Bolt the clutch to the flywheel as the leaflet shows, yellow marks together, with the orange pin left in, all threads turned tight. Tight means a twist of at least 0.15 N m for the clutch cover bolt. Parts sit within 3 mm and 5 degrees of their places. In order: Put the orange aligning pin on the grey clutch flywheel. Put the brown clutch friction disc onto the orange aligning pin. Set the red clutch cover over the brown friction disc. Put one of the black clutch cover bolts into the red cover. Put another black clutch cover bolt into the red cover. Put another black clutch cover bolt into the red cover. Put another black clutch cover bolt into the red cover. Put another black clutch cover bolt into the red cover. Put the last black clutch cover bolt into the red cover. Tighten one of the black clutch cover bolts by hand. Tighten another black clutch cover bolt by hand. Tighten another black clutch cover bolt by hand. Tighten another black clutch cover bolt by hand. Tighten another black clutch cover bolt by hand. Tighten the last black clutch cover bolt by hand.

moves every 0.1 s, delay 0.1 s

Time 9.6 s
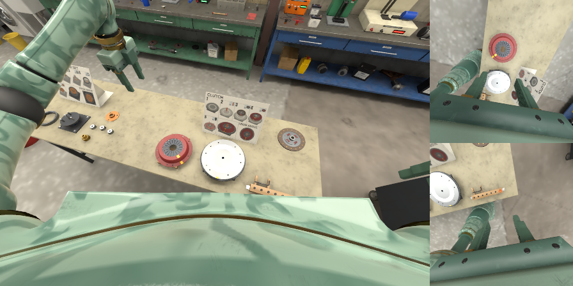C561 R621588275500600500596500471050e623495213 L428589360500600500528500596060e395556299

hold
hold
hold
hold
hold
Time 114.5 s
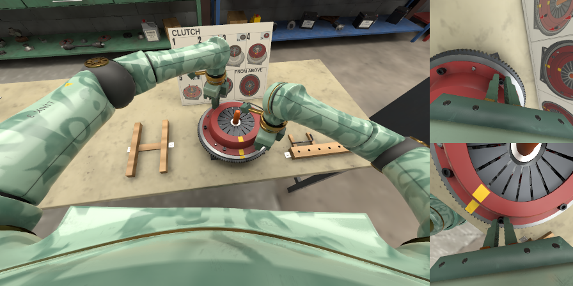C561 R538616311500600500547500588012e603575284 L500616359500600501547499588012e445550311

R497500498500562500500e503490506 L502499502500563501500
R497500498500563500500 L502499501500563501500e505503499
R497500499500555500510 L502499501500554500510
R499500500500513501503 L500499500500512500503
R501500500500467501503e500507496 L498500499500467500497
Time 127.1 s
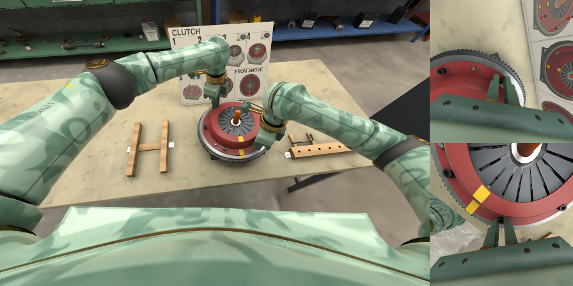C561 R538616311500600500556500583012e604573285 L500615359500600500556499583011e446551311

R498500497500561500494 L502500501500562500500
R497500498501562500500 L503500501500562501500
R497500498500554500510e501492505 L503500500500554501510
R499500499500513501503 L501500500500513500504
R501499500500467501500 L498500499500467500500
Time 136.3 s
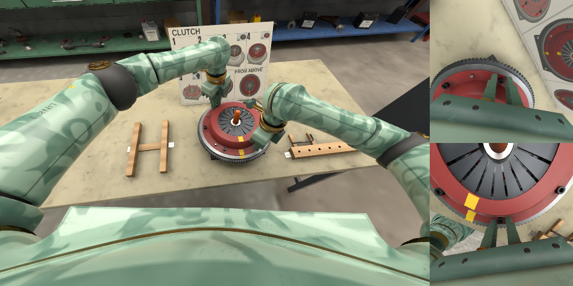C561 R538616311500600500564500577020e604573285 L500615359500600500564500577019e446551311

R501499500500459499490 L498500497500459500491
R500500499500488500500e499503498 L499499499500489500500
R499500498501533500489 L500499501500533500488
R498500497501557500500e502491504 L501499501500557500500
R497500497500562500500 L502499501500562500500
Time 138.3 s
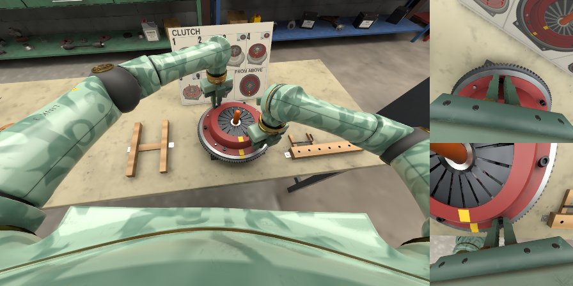C561 R537616310501600500596499530011e604569287 L500616359500600500595500530012e448552310

R501499500500467500500e499507496 L498500499501467500500
R502500501500442500505 L496499499501443500500
R503499501500437500503e498513493 L497499498500438500503
R503499502500438500500 L498499497500438499500
R502500502500446500492 L498499497500445500492e495492502
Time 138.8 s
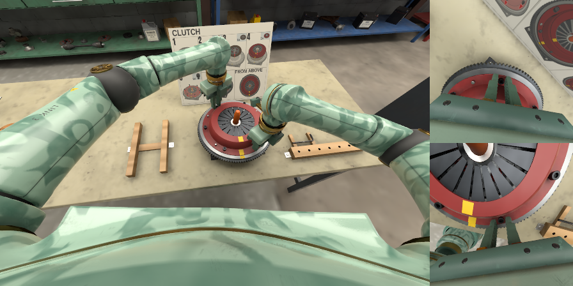C561 R538616311500600500572500569018e604572286 L500616359500600500573500568018e447552310

R500500500500488499500 L499499499500488500500
R499500498500533499494e501495503 L501499501500533500482
R498500497500558500494 L502500501499557500500
R497500497501562500495 L502500501500562500500
R497500498501562500500e501490506 L503500500500564500500
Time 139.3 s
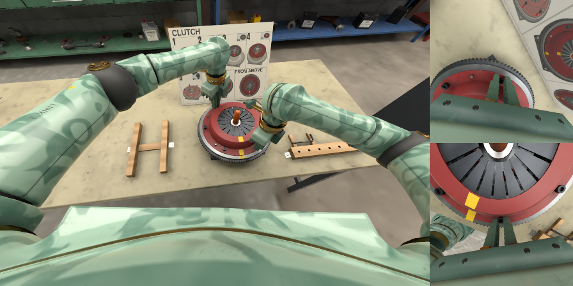C561 R538616311500600500580500560012e604570287 L500616359500600500579500561012e447552310

R497500498500554501510 L503500500500555501503
R499500499500512501500 L501500499500513500500
R502499500500467500500e500506496 L498500499501468500504e495495502
R502499501500443500500 L496499499501444500500
R502499501500441500494e497512494 L497499498500441500497
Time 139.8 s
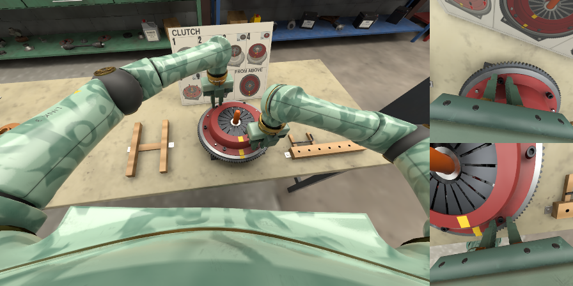C561 R537616310500600500595500531022e605569287 L500616359500600500595500531019e447553310

R501500502500454499500 L499499497499453499500
R499500502500470499500 L501499497500470499500
R499499501500485500500 L501499498500485500500
R500499500 L500500499
hold
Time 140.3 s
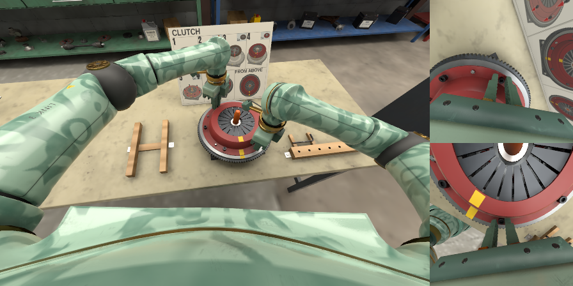C561 R537616311500600500552500585016e604573286 L500615358500600500552499585016e446551311

R500500500
hold
hold
hold
R500499499500500500484 L500499500500501500484
R500499499500501500500 L500499500500502500500
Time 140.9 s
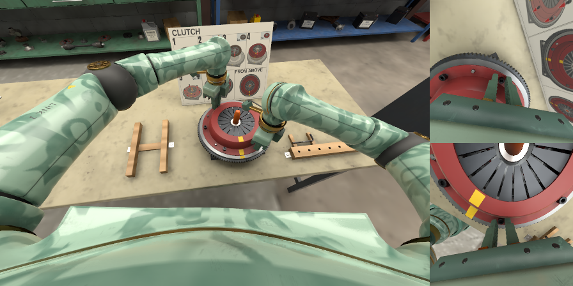C561 R537616311500600500552500586011e604573285 L500615358500600500552500585011e446551311

R500500499500505500500 L499499499500505500500
R500500499500508499500 L499499499500507500500
R500500499500506499500 L500499499500506500500
hold
hold
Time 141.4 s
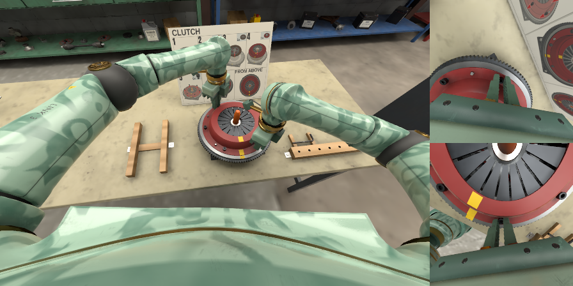C561 R537616311501600500558500581011e604572286 L500616358500600500559500581011e446551310

R500500499500508501500 L500499499500506500500
R500500499500514501500 L500499499500513500500
R500500499500511500500 L500499499500516500500
L500499499500515500500
L500499499500511500500
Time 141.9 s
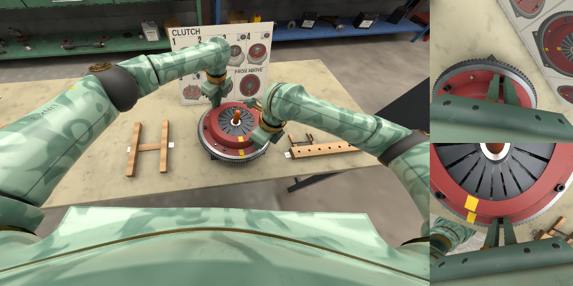C561 R537616311500600500568500573011e604571286 L500615359500600500571500570011e446552310

hold
hold
R500499500501500500510 L500499499500501501510
R500499500501500500508 L500499499500501501508
hold
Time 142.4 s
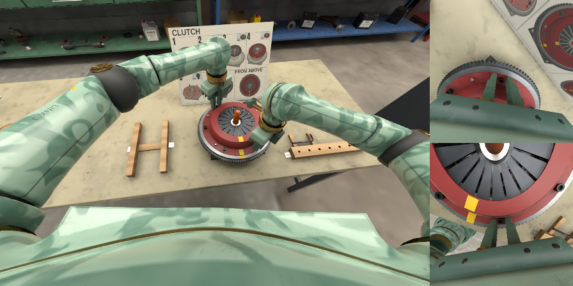C561 R537616311500600500568500573020e604571286 L500615359500600500575500566021e447552310

hold
R499499499 L500498499
R500491499 L500491499
R501484500e501491504 L499484498500499499500
R505485502500497500500e503493502 L495485496500496499500
R509491505500493500500 L491491493500491500500
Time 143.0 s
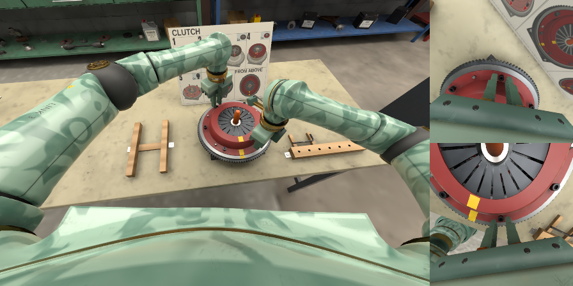C561 R538612311500600501568500573019e605569287 L500611358500600500575500566019e444550311

R515496508499488500500 L487497489500486500500
R521497512500484500500 L483498486500482500500
R525499515500480500500 L480499481499478500500e469492500
R526499518500477499500 L479499477499474500500
R521500523500474499500 L483501472499471500500
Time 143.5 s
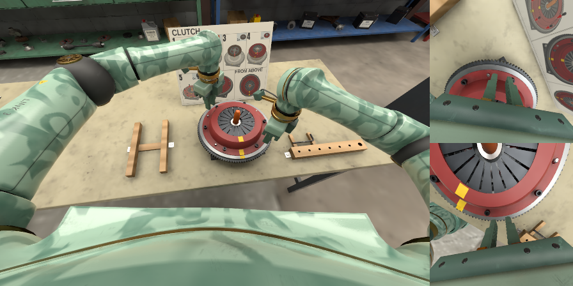C561 R546610316499600500549500587019e609568284 L493610352500600501556499583019e433548311

R514501527501473500500 L488502469499470500500
R506502528501475500500e487511505 L495503469499472500500
R500502527501478499500 L500502470499475500500
R497502524501482499500 L502502473499480500500
R496502520501485500500 L503502478499483500500
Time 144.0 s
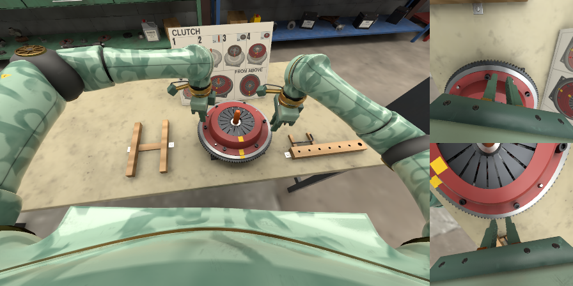C561 R552611331500600500503500600019e604572285 L488611336500600501505499600019e421543310

R497501515501489500500 L502502484499487500500
R498501510500493500500 L502501489500492500500
R498500505500496500500 L501500493500496500500
hold
R500499500
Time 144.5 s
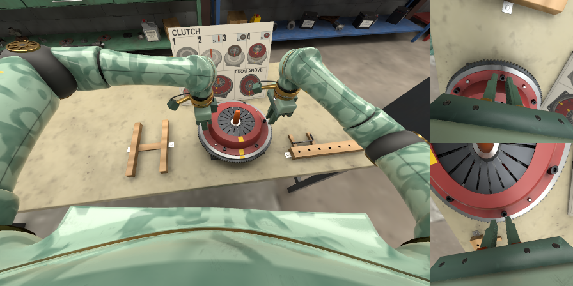C561 R551612337499600499488501599019e600574288 L489612329500600501488499599019e420542310

L500500500
hold
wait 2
R498501502501497499500 L498501501500495500500
R497503504501494499500 L496504502500491500500
R496504505500492500500 L496506502500487500500
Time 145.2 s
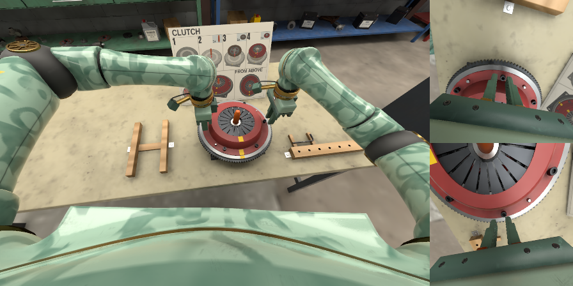C561 R551612338500600501485500599019e599574288 L489612330500600500484500599019e420542310

R497504504500492500500 L498508500500486500500
R499505503500491500500 L500507499500488500500
R499506501500489500500e494509497 L500505499500492500500
R499506500500490500500 L500502500500495500500
R499504500501493500500
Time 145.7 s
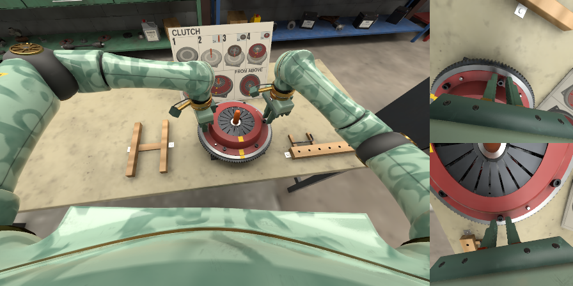C561 R550615340500600500469500595019e596578288 L488616330500600500465500594019e420543310

R500502500
R500500499500499500500
hold
hold
R499500501500476500500 L501500498500477500500
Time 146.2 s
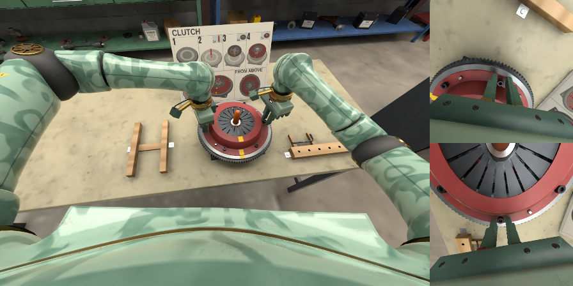C561 R550616340500600500464500593019e596578287 L488616330500600500464500593019e420543310

R499500502500460500491 L501500497500461500491
R500500500500490500500e497503500 L500499499500490500500
R501499498500534500487 L499499501500534500488
R501500497500557500500e508492501 L499499503500557500500
R500500496500562500500 L499499503500562500500
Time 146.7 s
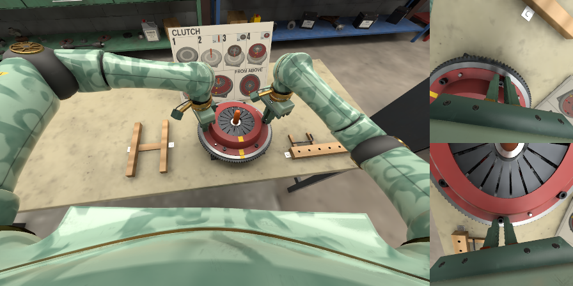C561 R550616340500600500466500594012e596578287 L488616330500600500466500594012e420543310

R499499496500563500500e508491501 L500499504500563500500
R499499497500554500510 L500499503500554500510
R499499499500512500503 L500499501500512500503
R500499502500467500503 L499500498500467500500
R500500503500443500500e492511498 L500500496500443500500
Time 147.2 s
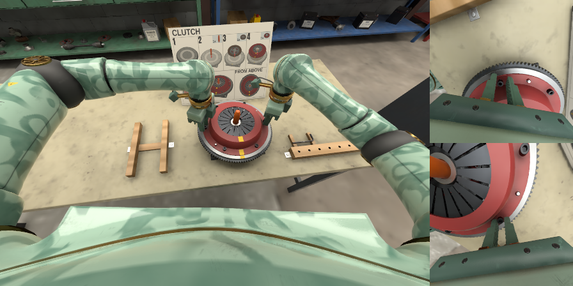C561 R550616339500600500521500598019e598575288 L488616331500600499521501598015e420547309

R500500503500438500500 L500499496500438500503
R499500503500438500500 L501499496500438500500
R499499503501446499491e490510498 L502500496500446500492
R500500500501488500500 L501500499500487500500
R500500498500533500487 L499499502500533500484
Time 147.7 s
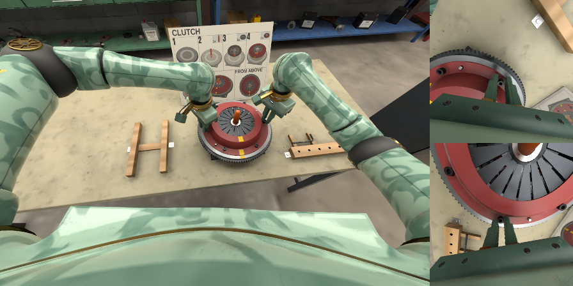C561 R549616340500600500440500580013e594580287 L488616330500600500441500580012e421542310

R501500497500557500500e509491501 L499499503500557500500
R500500496500563500500 L499499503500563500500
R499500496500563501500 L500499504500562500500
R499500497500554501510e506492501 L500499503500554500510
R499500499500513500503 L500499501500512500503
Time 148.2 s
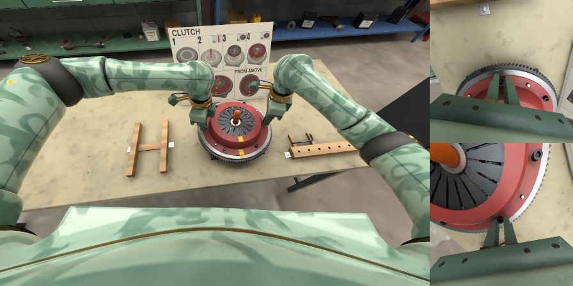C561 R550616339500600500531500595012e598575288 L488616331500600499532501595012e420547309

R500499502500467500500 L499499499500467500508
R500499503500443500505e492510499 L500499496500443500500
R500499503500438500503 L500499496500438500500
R499500503500438499500 L501500496500438500500
R499500503501446499492e490510499 L501500496500446500490
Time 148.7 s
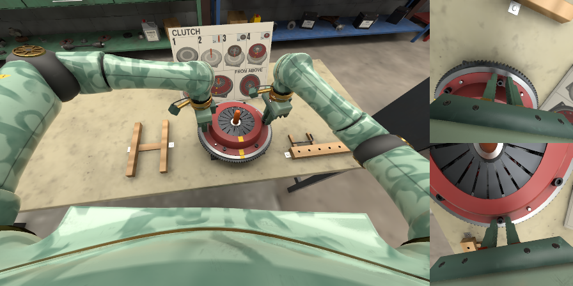C561 R549616340500600500466500594018e596577287 L488616330500600500466500594020e420544310

R499500500501488500500 L500499498500488500500
R501500498500533500494 L499500501500533500494
R501500497500557500494e509491501 L499500503500557500494
R500500496500563500494 L499500503500562500494
R499500496500563501500e508491501 L500499504500562500500
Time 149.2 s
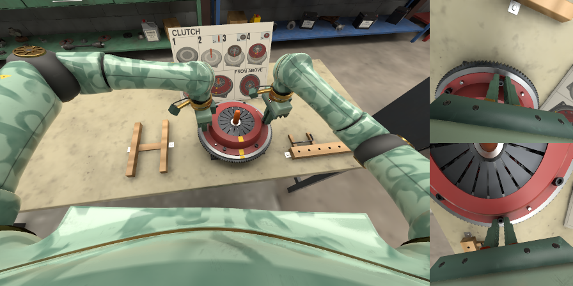C561 R550616339500600500488500599012e597577288 L488616331500600500488500599012e420544310

R499500497500554501510e506493500 L500499503500554500510
R500500499500512500503 L500499501501512500503
R500499502500467500500 L499499498501466500503
R500499503500443500505e492510499 L500500496500443500500
R500499503500438500503 L500500496499439500503
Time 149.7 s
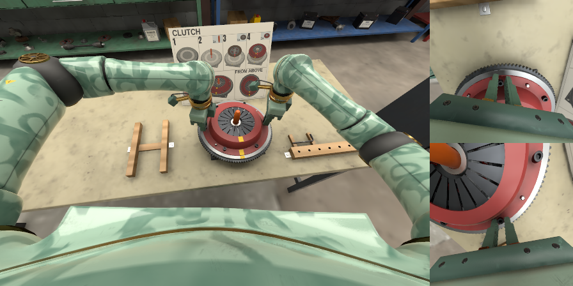C561 R550616339500600500510500599015e598575288 L488616331500600500510500600019e420547309

R499500503500438499500 L501500496500438500500
R499500502501446499491e490510498 L501499497500446500491
R499499500501487500500 L501499499500487500500
R501500498501533500494 L499499501500533500494
R501500497500557500494e509491501 L499499503500557500494
